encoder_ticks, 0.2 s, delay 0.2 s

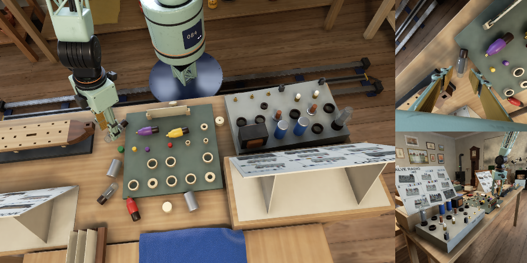R joints 59 35 121 -18 15 -137, 364 -612 63, 2 -19 -98, 100 8 0, 55. Torso joints 11. Base. Camera 963 -644 880, -39 27 -88, 68 73 -8
2720,2444,3429,1839,2217,494,55,11,0,0,2048

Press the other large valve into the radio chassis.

2719,2466,3435,1784,2190,550,55,11,0,0,2048
